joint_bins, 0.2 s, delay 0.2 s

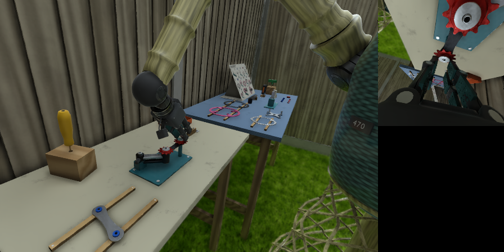R joints 131 3 21 107 -46 -74 -9, 616 -193 101, -36 -58 -73, 86 -52 -1, 24. Torso joints 594. Camera 609 415 369, -2 -93 -38, -100 0 6

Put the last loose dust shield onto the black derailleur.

128 128 128 128 128 128 128 88 128
